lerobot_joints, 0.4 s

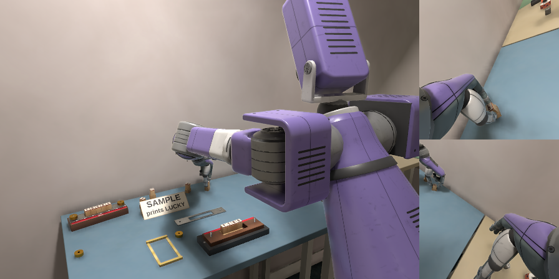R joints 25 81 11 126 -114 71 -144, 450 -351 184, 0 0 -100, 100 0 0, 96, tips 15 -12 123, 21 106 124, 4 106 125, -13 107 122. L joints 114 13 -115 48 120 -32 -23, 681 23 36, 0 0 -100, -69 72 0, 6, tips 15 -31 125, 16 -62 126, 6 -43 74, -10 -40 66. Torso joints 406. Base. Camera -358 575 561, 85 -46 -27, -48 -88 -1
{"right_j1.pos": 24.8, "right_j2.pos": 80.6, "right_j3.pos": 11.3, "right_j4.pos": 126.0, "right_j5.pos": -114.2, "right_j6.pos": 71.1, "right_j7.pos": -144.2, "right_grip.pos": 100, "right_thumb_x.pos": 15.0, "right_thumb_y.pos": -12.0, "right_thumb_z.pos": 123.1, "right_index_x.pos": 21.1, "right_index_y.pos": 105.7, "right_index_z.pos": 124.2, "right_middle_x.pos": 4.0, "right_middle_y.pos": 106.3, "right_middle_z.pos": 125.3, "right_ring_x.pos": -12.5, "right_ring_y.pos": 106.7, "right_ring_z.pos": 121.6, "left_j1.pos": 113.8, "left_j2.pos": 12.5, "left_j3.pos": -115.2, "left_j4.pos": 47.9, "left_j5.pos": 119.7, "left_j6.pos": -32.3, "left_j7.pos": -22.9, "left_grip.pos": 7, "left_thumb_x.pos": 15.3, "left_thumb_y.pos": -31.3, "left_thumb_z.pos": 124.6, "left_index_x.pos": 15.6, "left_index_y.pos": -61.8, "left_index_z.pos": 125.5, "left_middle_x.pos": 6.5, "left_middle_y.pos": -43.5, "left_middle_z.pos": 73.8, "left_ring_x.pos": -9.9, "left_ring_y.pos": -40.4, "left_ring_z.pos": 66.3, "t1.pos": 406.5, "forward.pos": 0.0, "left.pos": 0.0, "turn_left.pos": 0.0}

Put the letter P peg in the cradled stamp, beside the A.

{"right_j1.pos": 24.7, "right_j2.pos": 80.6, "right_j3.pos": 11.4, "right_j4.pos": 126.0, "right_j5.pos": -114.2, "right_j6.pos": 71.1, "right_j7.pos": -144.3, "right_grip.pos": 100, "right_thumb_x.pos": 14.9, "right_thumb_y.pos": -12.0, "right_thumb_z.pos": 123.1, "right_index_x.pos": 21.1, "right_index_y.pos": 105.6, "right_index_z.pos": 124.3, "right_middle_x.pos": 3.9, "right_middle_y.pos": 106.3, "right_middle_z.pos": 125.3, "right_ring_x.pos": -12.6, "right_ring_y.pos": 106.7, "right_ring_z.pos": 121.6, "left_j1.pos": 113.8, "left_j2.pos": 12.6, "left_j3.pos": -115.3, "left_j4.pos": 48.0, "left_j5.pos": 119.7, "left_j6.pos": -32.3, "left_j7.pos": -22.9, "left_grip.pos": 0, "left_thumb_x.pos": 16.2, "left_thumb_y.pos": -44.1, "left_thumb_z.pos": 121.1, "left_index_x.pos": 17.3, "left_index_y.pos": -49.9, "left_index_z.pos": 122.1, "left_middle_x.pos": 6.5, "left_middle_y.pos": -43.5, "left_middle_z.pos": 70.8, "left_ring_x.pos": -9.9, "left_ring_y.pos": -40.4, "left_ring_z.pos": 63.3, "t1.pos": 406.4, "forward.pos": 0.0, "left.pos": 0.0, "turn_left.pos": 0.0}
